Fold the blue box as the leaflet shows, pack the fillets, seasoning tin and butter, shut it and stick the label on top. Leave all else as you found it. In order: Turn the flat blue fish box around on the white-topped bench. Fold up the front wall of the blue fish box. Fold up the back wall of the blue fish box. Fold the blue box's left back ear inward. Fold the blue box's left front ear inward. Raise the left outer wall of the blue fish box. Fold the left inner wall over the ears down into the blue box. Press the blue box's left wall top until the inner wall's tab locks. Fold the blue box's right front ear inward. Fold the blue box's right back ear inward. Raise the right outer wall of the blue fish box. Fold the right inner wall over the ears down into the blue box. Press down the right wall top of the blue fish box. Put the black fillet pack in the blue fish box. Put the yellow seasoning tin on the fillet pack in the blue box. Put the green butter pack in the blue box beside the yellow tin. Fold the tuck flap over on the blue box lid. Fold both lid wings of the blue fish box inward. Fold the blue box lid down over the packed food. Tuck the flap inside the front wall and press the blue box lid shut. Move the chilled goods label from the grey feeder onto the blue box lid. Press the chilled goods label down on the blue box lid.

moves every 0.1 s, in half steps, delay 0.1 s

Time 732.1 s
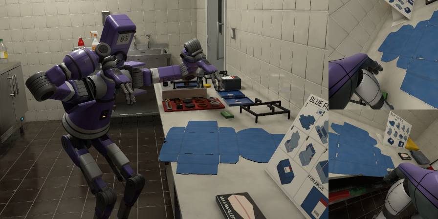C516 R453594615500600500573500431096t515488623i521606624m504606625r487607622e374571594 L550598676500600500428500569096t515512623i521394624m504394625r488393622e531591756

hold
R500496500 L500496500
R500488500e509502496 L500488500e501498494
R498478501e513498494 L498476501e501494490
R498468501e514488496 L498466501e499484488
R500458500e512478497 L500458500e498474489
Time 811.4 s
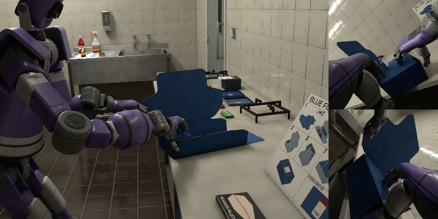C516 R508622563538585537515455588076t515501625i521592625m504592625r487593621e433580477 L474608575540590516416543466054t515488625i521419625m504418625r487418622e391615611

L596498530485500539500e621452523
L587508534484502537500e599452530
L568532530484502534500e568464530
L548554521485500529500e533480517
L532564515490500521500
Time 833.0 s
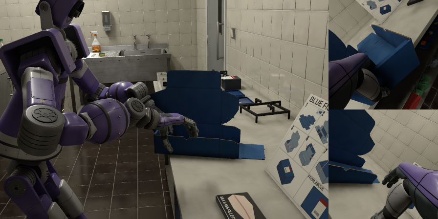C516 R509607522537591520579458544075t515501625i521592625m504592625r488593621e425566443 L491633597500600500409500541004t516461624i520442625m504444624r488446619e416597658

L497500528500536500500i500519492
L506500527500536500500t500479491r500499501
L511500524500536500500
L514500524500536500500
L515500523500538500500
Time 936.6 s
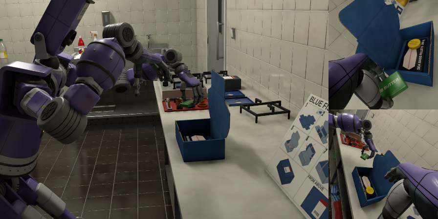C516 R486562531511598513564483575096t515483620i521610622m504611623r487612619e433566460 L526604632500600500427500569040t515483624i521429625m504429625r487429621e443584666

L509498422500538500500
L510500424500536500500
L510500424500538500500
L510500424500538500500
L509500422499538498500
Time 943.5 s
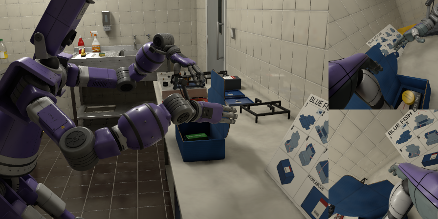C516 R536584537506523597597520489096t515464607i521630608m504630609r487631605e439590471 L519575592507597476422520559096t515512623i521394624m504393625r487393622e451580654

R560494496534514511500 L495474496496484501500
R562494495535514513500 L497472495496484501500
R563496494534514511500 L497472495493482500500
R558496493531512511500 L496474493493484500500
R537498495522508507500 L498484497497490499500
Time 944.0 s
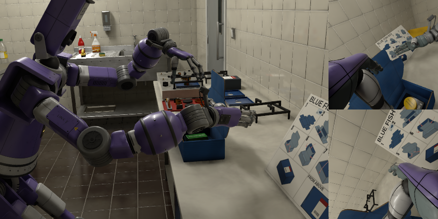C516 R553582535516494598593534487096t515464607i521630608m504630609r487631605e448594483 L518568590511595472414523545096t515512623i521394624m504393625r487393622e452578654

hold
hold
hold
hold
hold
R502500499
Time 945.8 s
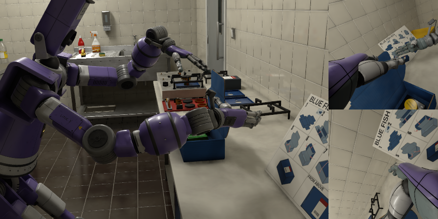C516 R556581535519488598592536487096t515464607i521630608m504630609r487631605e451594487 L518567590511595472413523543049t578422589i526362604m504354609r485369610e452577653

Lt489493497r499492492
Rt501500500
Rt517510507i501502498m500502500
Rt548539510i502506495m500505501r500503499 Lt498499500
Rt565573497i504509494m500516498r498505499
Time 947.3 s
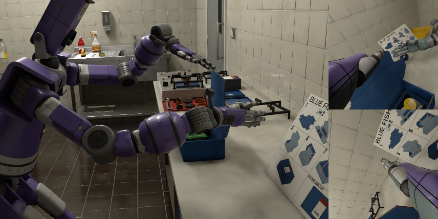C516 R556581538519488597592536487030t556604575i527643597m505653602r482645597e451594487 L522566591503596471411516543028t555396574i526360601m504347602r482355598e455573650

R498500526 L520506501498500523500
R498500508 L489524498500498514500
Rt499500500 L466532499500498500500
Rt498501500 L456526498500500486500
L453528498502500474500r500499499
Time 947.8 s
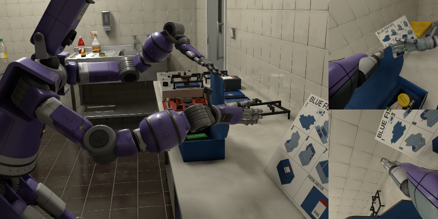C516 R555581544519488598592537487030t558603575i527643597m505653602r482645597e451594488 L524568590488595470410502543028t555396574i526360601m504347602r482355597e457569645

Rt499500500 L457532497503500469500m501500501r500499499
Rt500500499 L473536499502500467500
L487538499504500466500r500501501
Rt500501500 L502544499503500465500m500500499
L512554499503500465500m500501500r499502501
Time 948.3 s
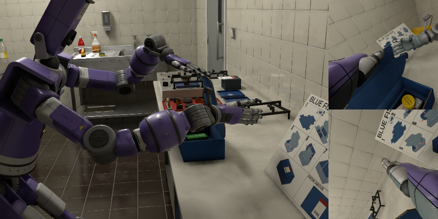C516 R555581544519488598592536487030t556604574i527643597m505653602r482645597e451594488 L516576590516595473414527543029t555396574i526360601m505345600r483353595e449585656

L518570502504500466500m500501501e458560523
L523584502503500469500m500503504r499504504
L531596503504500473500m499507509r499507508
L539608505506500477500r499510513
L549620506507498478500m498512516r498512516
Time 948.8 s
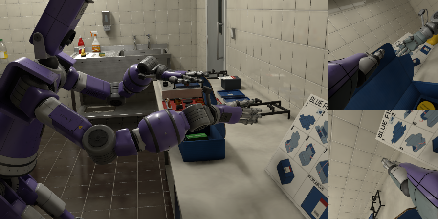C516 R554581544519488598592536487029t556604574i527643597m505653602r482645597e451594488 L521587590550582473430557543033t555396574i526360601m506338589r483347585e438601661

L545598503506498479500m498512514r498512514
L511534502502498496500m499508509r499508509
L476478499500498519500m499506507
L458450499499498527500
L455450497499500527500m499502502r499502502
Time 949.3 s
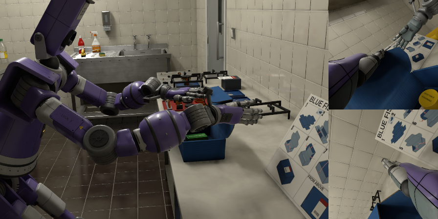C516 R555581544519488598592536487029t556604574i527643597m505653602r482645597e451594488 L525601590558577475436563544027t555396574i526360601m504350606r482359602e432609660

L452452496499500524500m499500500
L451456502498498523500r499500500
L449470529489494524500m500500501r500496496
L449484560482488527500m501497496r501497497
L448494578477484527500m501496496r501495495
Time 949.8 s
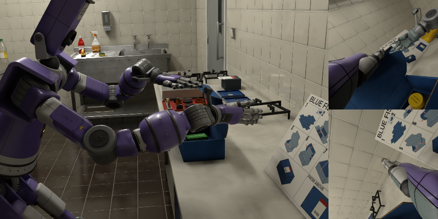C516 R555581543519488598592536487029t556604574i527643597m505653602r482645597e451594488 L512590592542587473423549541027t555396574i526359601m503350606r481360602e435602664

L449492579477482527500m501497496r501497497e449488558
L452492580477482530500e447482557
L457492576477482530500m500500499
L469492569474484527500m499499498
L483494557472486523500m499500500
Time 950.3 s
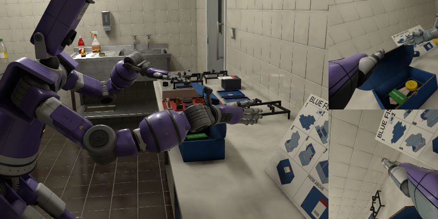C516 R555581544519488598592536487029t556604574i527643597m505653602r482645597e451594488 L499588612525588460408535519028t555396574i526359601m505349605r483355597e421599678

L500494543470486520500m500501500
L513496534468486517500m500497496
L522498529467486515500m500496495
L527496526466486513500
L530496521466486513500
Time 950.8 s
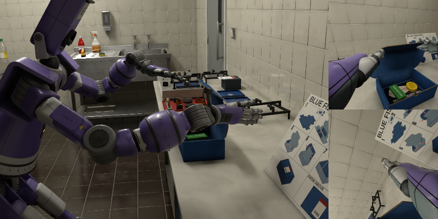C516 R555581544519488598592537487029t556604574i527643597m505653602r482645597e451594488 L498586622516578440402521500026t555396574i526359601m504351607r483355597e415600682

L532496520466486513500
L534496523466484513500
L534496523464484512500
L535494520466486510500m500501500
L540494517464488512500
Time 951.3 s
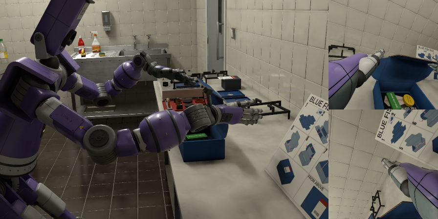C516 R555581544519488598592537487029t556604574i527643597m505653602r482645597e451594488 L507584627517558420402506483027t555396574i526359601m504350606r483355597e416604679

L548494511466488510500m500496495
L555496504464488512500m500494493
L559498499463488510500m500494493
L563500494463488510500
L569500492465488509500m500501500
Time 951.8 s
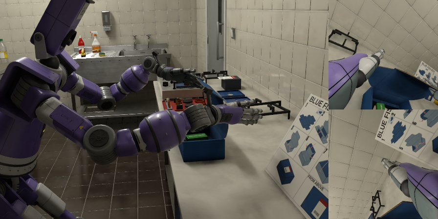C516 R555581544519488598592537487029t556604574i527643597m505653602r482645597e451594488 L520582629521532408404489474027t555396574i526359601m504349606r483355597e423606672

L573500490465488509500
L574502492462488508500
L575504494462488508500m500495493
L575506498462488508500
L569506500467488508500
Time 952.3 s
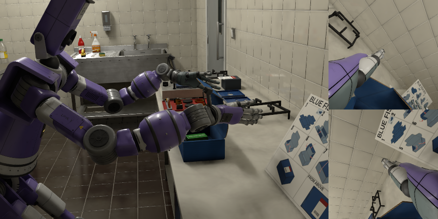C516 R555581544519488598592537487029t556604574i527643597m505653602r482645597e451594488 L539581627529503404408471472026t555396574i526359600m504353609r483355597e434607660

L546504501477492505500
hold
hold
hold
hold
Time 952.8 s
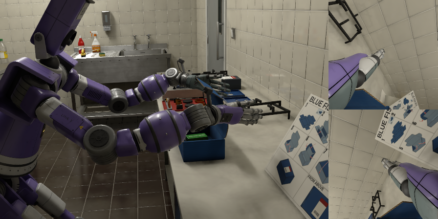C516 R555581544519488598592536487029t556604574i527643597m505653602r482645597e451594488 L548581627534488407411463472027t555396574i526359600m504350606r482355597e440605653

hold
R487502528 L489502476
R477502552500498500500 L482502454500498500500
R477502556 L483502449
R484502542500500500500 L490500463
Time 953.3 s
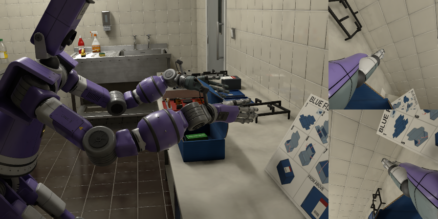C516 R552581550518488598592536487029t556604574i527643597m505653602r482645597e450595487 L546582621535488407412463471027t555396574i526359600m504350606r482355597e438607653

R476504525500506500500 L481504472500496500500
R464506514498510501500 L467504479500490500500
R456506510498516501500 L458506480500484500500
R458504516500518500500r500500501 L461504478500482500500
R458504528502520499500 L467506469500478500500
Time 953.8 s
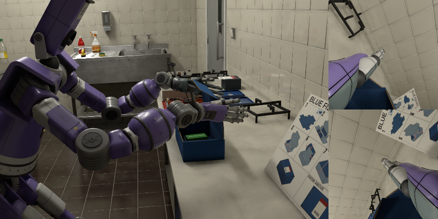C516 R545583555527490596591536478029t556604574i527643597m505653602r482645597e446595481 L539583615543489410414463463027t555396574i526359600m504350606r483354597e432614652

R461504535503524501500r500499501 L470506462497474499500r500501501
R469506537503528501500r500501499 L476506456497472499500
R478506539504530499500r500501499 L482506454497472499500r499501501e485538433
R485504536504524499500r500500499 L490504459497478499500r499501501e492524445
R493502529504518499500r500498502 L496502469499484498500
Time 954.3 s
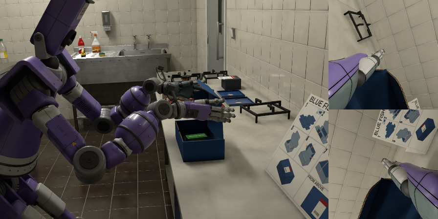C516 R537584563547489587584536459029t556604574i527643597m505653602r482646596e440611489 L533584606563489423425464444027t555396574i526359600m504350606r483355597e425625641

R497498521502510499500r500498502 L501500476499492498500
R500500514502506499500r500499500 L504498481499496498500
R502500513501504497500 L503498483499496498500
R501500516501504497500r500500499 L504498485
R501500516502504499500 L502500484501498497500
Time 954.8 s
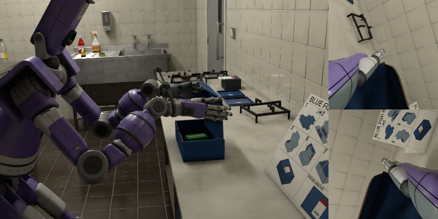C516 R537583568553488584582534453029t556604574i527643597m505653602r483644598e439617499 L533583601567488427428465440027t555396574i526359600m504350606r482356598e425627632

R501500516502504499500r500502499 L503500486501496497500
R500500514 L503500483
R499500517501502497500 L502500482498498497500
R490508514501502490500r499497504 L493506483501498490500m500497496r500501502
R479518509502500482500 L481518486502500482500i500498497m500498496r500502503
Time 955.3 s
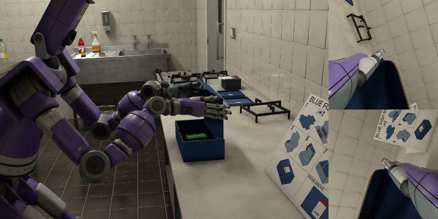C516 R537583571556487582581532450029t556604574i527643597m505653602r483649592e440619504 L534583599569487429429467437028t555396574i526359600m505348604r483353595e425628628

R472526504502498477500 L473526489502502477500m499498497r499504504
R472530504503498476500r497495507 L473530489502502474500m498498497r499503503
R472532504504498473500r496494507 L473532489502502474500m497498496r497503504
R469534504503498472500r495494507 L471534488503504472500m497499496r497504505
R464534500505490478500r494493508 L465534494499510477500m496499496r496505506
